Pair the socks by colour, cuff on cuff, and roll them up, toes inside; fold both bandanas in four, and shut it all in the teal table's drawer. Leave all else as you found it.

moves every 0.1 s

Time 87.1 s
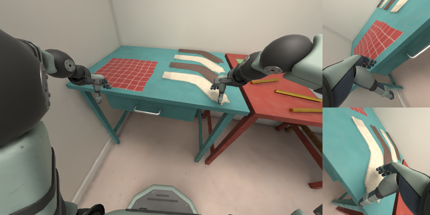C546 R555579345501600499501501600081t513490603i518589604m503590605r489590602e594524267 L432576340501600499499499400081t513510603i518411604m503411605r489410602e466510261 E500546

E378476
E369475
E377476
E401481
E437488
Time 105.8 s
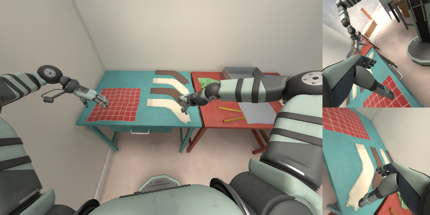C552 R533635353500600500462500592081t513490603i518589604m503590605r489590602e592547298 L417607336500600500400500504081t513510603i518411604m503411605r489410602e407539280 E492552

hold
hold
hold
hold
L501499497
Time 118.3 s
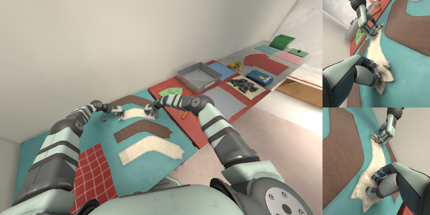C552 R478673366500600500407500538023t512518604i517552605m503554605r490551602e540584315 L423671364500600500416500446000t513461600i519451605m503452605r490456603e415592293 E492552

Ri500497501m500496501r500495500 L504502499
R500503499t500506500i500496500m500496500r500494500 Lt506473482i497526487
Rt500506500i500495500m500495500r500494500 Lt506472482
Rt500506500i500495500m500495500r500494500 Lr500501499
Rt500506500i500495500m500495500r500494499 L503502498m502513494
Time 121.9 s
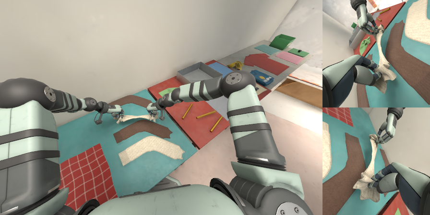C552 R487649346500600500408500538000t513530605i518540605m504542605r489538602e559556314 L434647344500600500416500446000t514461601i519451606m507452606r489459602e422547292 E492552

R514500474 L513500473
R514500474 L513499473
R514501473 L514499473
R514501473 L514500473
R513501474 L513500473
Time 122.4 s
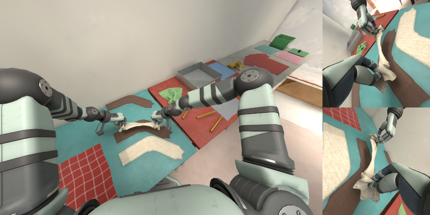C552 R494649332500600500408499538000t513530605i518540605m504542605r489538602e567553311 L441647330500600500416500446000t514461601i519451606m507452606r489459602e427540290 E492552

R513501474 L513500473
R514500474 L513500474
R514500473 L514500473
R514501474e514502496 L514500473
R513501474e514503496 L514500473
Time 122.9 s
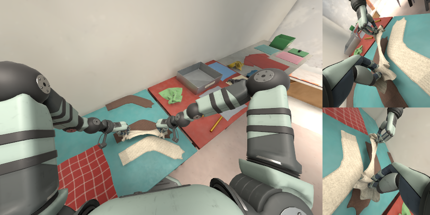C552 R501650318499600500408499538000t513530605i518540605m504542605r489538602e575552309 L448648316500600500416500446000t514461601i519451606m507452606r489459602e430535289 E492552

R513501473e513502496 L513500474
R514500473e514502495 L513500473
R513500475 L512500475
R508500485 L507500484
R502500495
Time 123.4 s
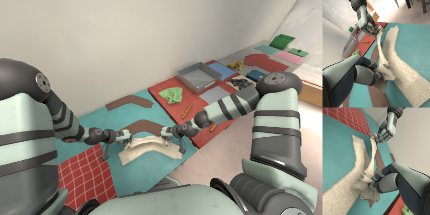C552 R507650308499600500408499538000t513530605i518540605m504542605r489538602e581553307 L454648305500600500416500446000t514461601i519451606m507452606r489459602e431534289 E492552

L500500499
hold
R500500499
hold
L499499499
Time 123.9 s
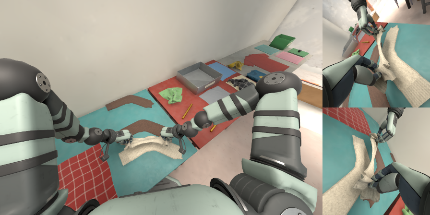C552 R507650308499600500408500538000t513530605i518540605m504542605r489538602e581553307 L454648305500600499416500446000t514461601i519451606m507452606r489459602e432534288 E492552

L498500499
hold
hold
hold
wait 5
L500499499501500501500
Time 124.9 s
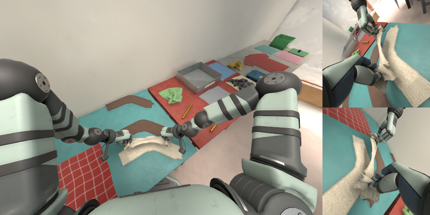C552 R507650308499600500408500538000t513530605i518540605m504542605r489538602e581553307 L454648305500600499416500446000t514461601i519451606m507452606r489459602e431534288 E492552

R500502502 L502502502
R501507508 L504508507e507509508
R502511513 L505512512e507513510
R502512514 L506512513e506513509
R502514507 L505513507
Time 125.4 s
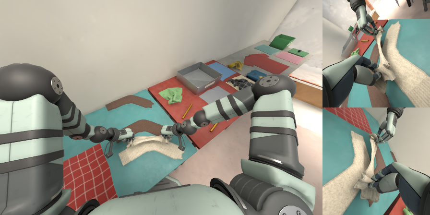C552 R507654312500600500408500538000t513530605i518540605m504541605r489538602e581556308 L455652309500600500416500446000t514461601i519451606m507452606r489459602e434538292 E492552

R501515496 L502514496
R500516489 L501515489
R500516487 L500516487
R500515488 L500515487
R500513488 L501513488
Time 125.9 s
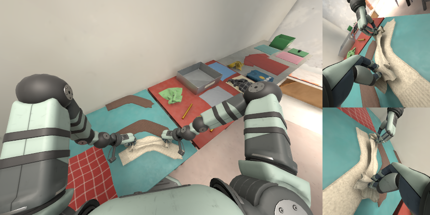C552 R508663309500600500408500538000t513530605i518540605m504541605r489538602e580564310 L457661306500600500416500446000t514461601i519451606m507452606r489459602e432547296 E492552

R501512488 L501511488
R501511488 L500510488
R500509489 L500509489
R500507492 L500508491
R501506494 L500506494
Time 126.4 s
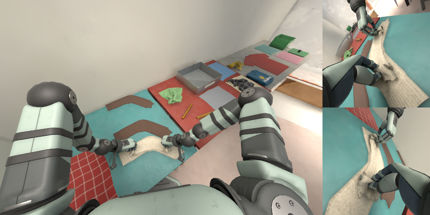C552 R508669303500600500408500538000t513530605i518540605m504541605r489538602e580570311 L457667300500600500416500445000t514461601i519451606m507452606r489459602e429554297 E492552

R501506495 L500506495
R500505496 L500504496500501500500
hold
R500500498
hold
hold
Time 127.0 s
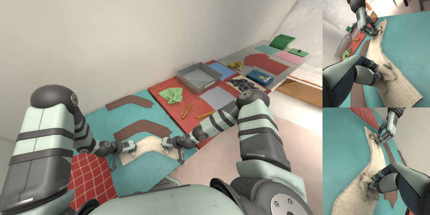C552 R508671302500600500408500538000t513530605i518540605m504541605r489538602e580573311 L457669299500600500416500446000t514461601i519451606m507452606r489459602e428556298 E492552

hold
hold
R499500499
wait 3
R500500499
L500500499
R500501499 L500501499
hold
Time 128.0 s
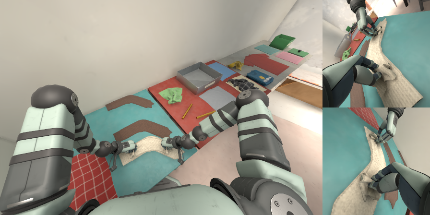C552 R508671302500600500408500538000t513530605i518540605m504541605r489538602e579573311 L457669299500600500416500446000t514461601i519451606m507452606r489459602e429556298 E492552

L500501499
hold
hold
L500500499
L500501499
hold
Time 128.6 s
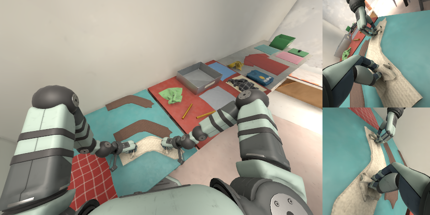C552 R508671302500600500408500538000t513530605i518540605m504541605r489538602e579573311 L457670299500600500416500446000t514461601i519451606m507452606r489459602e428557298 E492552

hold
L500500499
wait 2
Rt506542475i497476486 Lt504472482i496526487
R501500499t503529486i498489494m500499497r499510502 L499499498t502485492i497515493m497505496r499491502
R503500498t500497499i500515502m499520501r497527503 L498499498t499513503i498491500m497486500r499475502
R503500498t499473500i500534501m500530501r500538500 L497500498t499535504i499476500m498474500r498466500
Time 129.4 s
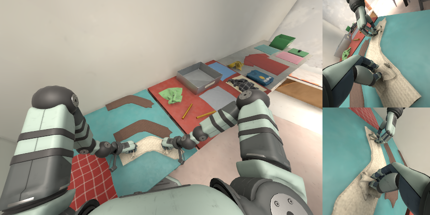C552 R509671301500600500408500538004t513532604i520547606m503551605r488554605e580573311 L456670299500600500416500446005t513464602i518447606m504446606r488445604e428557298 E492552

R503500498t499466500i497535499m500533500r500526499 L497500497t500541503i499472499m499475500r500473499
R503500498t499464498i497527498r502513498 L497499497m499481499r501485498
R503500498t500475496i498511498m500511499r501507498 L498499497t500513499i500490499r502493499
R503500498t500489497m500503499r501505499 L498500497i500498500
R503500498t500502500 L498500497m500499500
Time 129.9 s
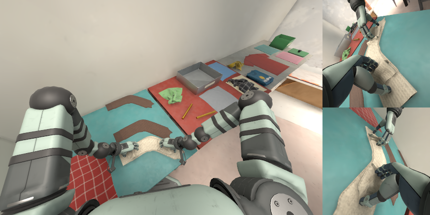C552 R510671301500600500408500538074t513492602i517578605m503578605r489577602e582573310 L455670298500600500416500446065t513500604i518422606m503422605r490422603e427558298 E492552

R503500498t500511503i500496501m500498500r500499500 L497500497t500499500i500501500
R503500498t500518503i500492501m500496500r500494500 L497500497
R503501498t501519501i500490500m500494500 L497500497
R503501498t501512500i500493500m500496500r500495500 L497501497
R503501498t500505499m500496500r500495500 L498501498
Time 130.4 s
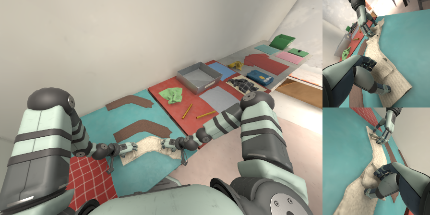C552 R512672300500600500408500538047t513512605i517569606m503573605r489572602e583574309 L453670297500600500416500446064t513499604i518422606m503422605r490422603e425558297 E492552

R503501498t500502499i500495499m500494500r500493500 L498501498
R503501498m500494500r500492500 L497500497
R503500498t499500500m500495500r500493500 L497500497
R504500497i501498500m500496500r500494500 L498500498
R504501498t500499500r500495500 L498501498
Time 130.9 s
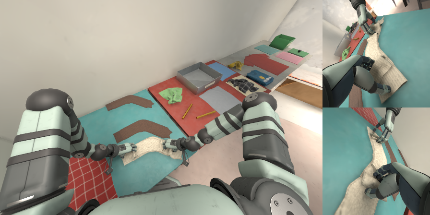C552 R514672300499600500408500538040t512513604i517564605m503567605r489562602e585574309 L452671296500600500416500446064t513499604i518422606m503422605r490422603e424559297 E492552

R503501498 L498501497
R503500498i500499500m500498500 L497501497
R504500497 L497500498
R503501498 L497500498
R502501499m500498500r500499500 L498501498
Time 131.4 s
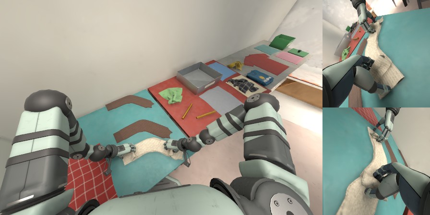C552 R515672299499600500408499538039t513513604i518564605m503565605r489559602e587574308 L451671295500600500416500446064t513499604i518422605m503422605r490422603e422560297 E492552

hold
L500500499
Lm500501500
Li500501500
Lm501502500
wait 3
Lm500501500
hold
hold
Lm499501500
hold
Li500501499
R501498499 L500498499
R501493499 L500492499i500501500
R500488499 L500487499m500501500
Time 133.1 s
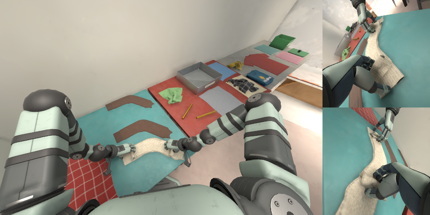C552 R515671299500600500408500538038t513513604i518564605m503564605r489558602e587573307 L451670295500600500416500446063t513499604i518423605m503423605r490422603e422558296 E492552

R500485499 L500485499i500500501
R500485499t500498500i500504500m500504500r500510500 L500485499i500499500m500499500
R499485499t500495500i500508500m500507500r500512500 L500486499
R499485499t500491500i500511500m500510500r500513500 L500486499
R500486499t500489500i500511500m500511500r500513500 L500486499
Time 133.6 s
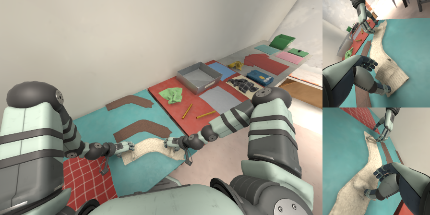C552 R515663299499600500408500538049t513509604i518570605m503570605r489569602e588565307 L450662295500600500416500446064t513499604i518422605m503422605r490422603e423550294 E492552

R501488499t500492500 L500488499
L500493499
R500498499
L500500499500499500500
hold
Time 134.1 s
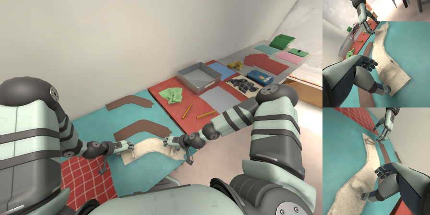C552 R515660299499600500408500538064t513501604i518577605m503578605r489578603e588562306 L450659295499600500416500446064t513499604i518422605m503422605r490422603e424546293 E492552

hold
R499501501502500504500 L497501495497500504500
R498503503504500508500 L495503491495500508500
R500505504505500510500 L495503490494500509500
R500505503505499511500 L495503490494500509500
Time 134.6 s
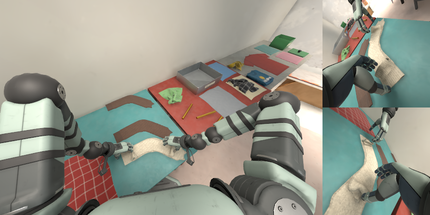C552 R514661301490599504408489538064t513501604i518577605m503578605r489578603e595569303 L448660292491599494417489446064t513499604i518422605m503422605r490422603e430544294 E492552

R499505503505500511500 L493504490494500510500
R498505503505500510500 L493505491494501509500
R498507502503500506500 L496507494496501505500
R499509500 L498510497
R499510499 L499511499
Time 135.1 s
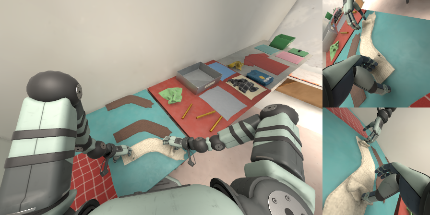C552 R513665303476597510411474537064t513501604i518577605m503578605r489578603e599579299 L446664289479597486418474448064t513499604i518422605m503422605r490422603e438545296 E492552

R498510499 L499510499
R499506499 L499506499
hold
hold
hold
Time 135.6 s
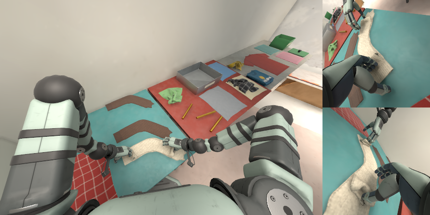C552 R513668302476597510411474537064t513501604i518577605m503578605r489578603e598581300 L446667289479597486418474448064t513499604i518422605m503422605r490422603e438548297 E492552

hold
hold
hold
L499500500
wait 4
R500500499
R499501499 L499501499
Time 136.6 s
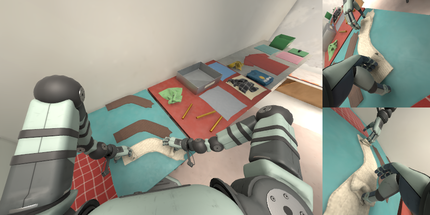C552 R513668302477597510411474537064t513501604i518577605m503578605r489578603e598581300 L446667289479597486418474448064t513499604i518422605m503422605r490422603e438548297 E492552

hold
R499501499 L499501499
hold
L500501499
R500501499
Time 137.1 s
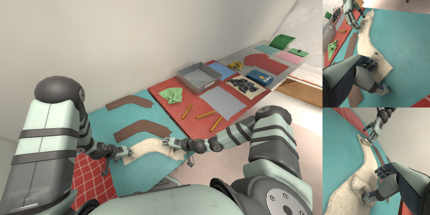C552 R513668302477597510411474537064t513501604i518577605m503578605r489578603e598582300 L445668289479597486418474448064t513499604i518422605m503422605r490422603e438549297 E492552

hold
R499501500 L499501498
hold
R499500499 L499501499
hold
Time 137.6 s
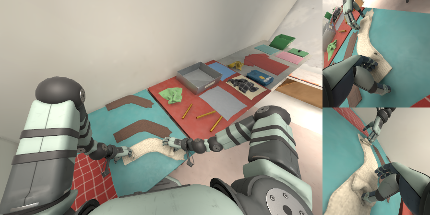C552 R513669303477597510411475537064t513501604i518577605m503578605r489578603e597582300 L445668289479597486418474448064t513499604i518422605m503422605r490422603e437550298 E492552

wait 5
R500500499t500500501
R500501499
L499501499
R499501499
hold
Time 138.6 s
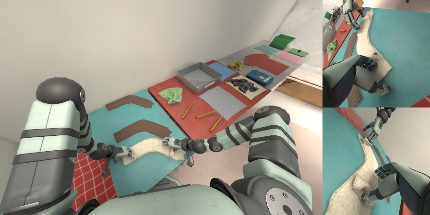C552 R513669303477597510411475537064t512501605i518577605m503578605r489578603e597582300 L445669289479597486418475448064t513499604i518422605m503422605r490422603e437550298 E492552

L500501499
R500500499
L499501499
Rt500501499
L499501498
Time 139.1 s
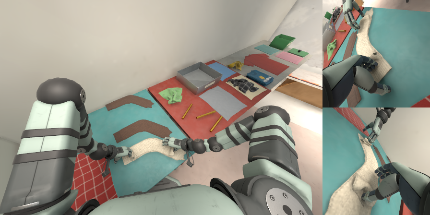C552 R513669303477597510410475537064t512501605i518577605m503578605r489578603e597582300 L445669289479597486418475448064t513499604i518422605m503422605r490422603e437551298 E492552

hold
Lm501500500
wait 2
Li500501500
R499500499 Li500501501
Rt500500501
L500501499m500501500
hold
Rt501500500 Li500500499
Lm500500501
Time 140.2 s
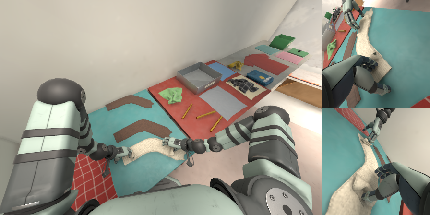C552 R513669303477597510410475537064t512501605i518577605m503578605r489578603e597582300 L445670289479597486418475448063t513499604i518423606m504423605r490422603e437551298 E492552

R499501500 Li500499499
hold
R500500499 L499501499
Lm500499500
hold
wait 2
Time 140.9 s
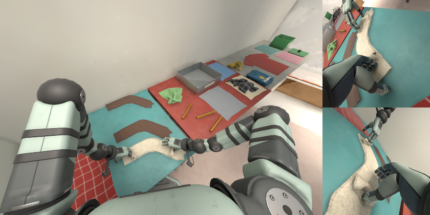C552 R513669303477597510410475537064t513501605i518577605m503578605r489578603e597582301 L445670289479597486418475448064t513499604i518423605m504423605r490422603e437551298 E492552

R502500497 L497500497
R504501495 L495500496
R505501494 L495500496m499499500
R505501495 L495500496
R505501495 L495500496
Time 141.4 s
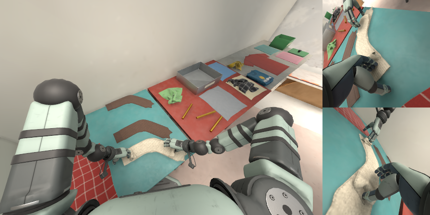C552 R515669301477597510411474537062t513503605i518577605m503578605r489578603e599583299 L443670287479597486418475448064t513499604i518422605m503422605r490422603e435551298 E492552

R505502495t500497499 L495499496
R506502494 L495499496
R506502494t501495499 L495500497m501501500
R506502494 L496500496
R506502494t501494500 L496500496
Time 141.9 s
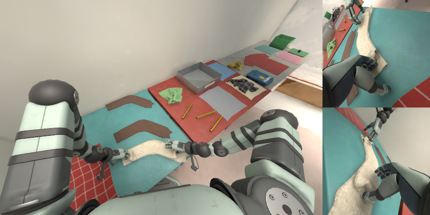C552 R517670298477597510411474537061t513504604i518577605m503578605r489578603e602583297 L441669286479597486418475448064t513499604i518422605m503422605r490422603e432552297 E492552

R506502495t501493500 L495500496
R506502495 L495500496m500501500
R507502495t501493499 L496500497
R507503494t501492499 L496501497
R507503494 L495500496
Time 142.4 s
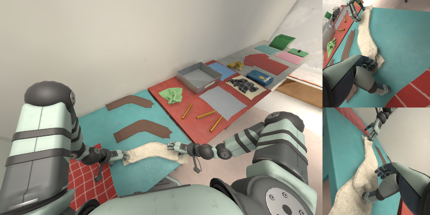C552 R520670296476597510411474537062t513503604i518577605m503578605r489578603e604583294 L438670284479597486418475448064t513499604i518422605m504422605r490422603e429552297 E492552

R506502495 L495500496
R504502496 Li500501501
Rt500492499
hold
R502503499
R502501499 L500498499
